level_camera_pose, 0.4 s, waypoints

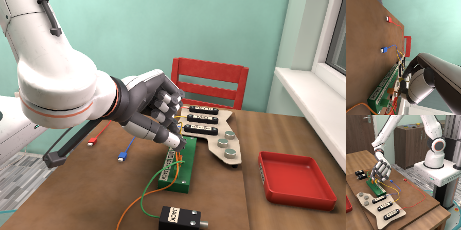R 35 269 511, 79 58 18, -16 -9 98, 0, tips 24 53 154, 26 83 156, 9 64 89, -14 61 80, -31 59 73. Base. Camera 1106, 2 40 92, 100 -6 0
R509567378579558518484491598000t500500500i500500500m500500500r500500500l500500500 B500500500

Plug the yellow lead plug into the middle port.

R509568376590544499505491599000t501508496i501493496l501500501
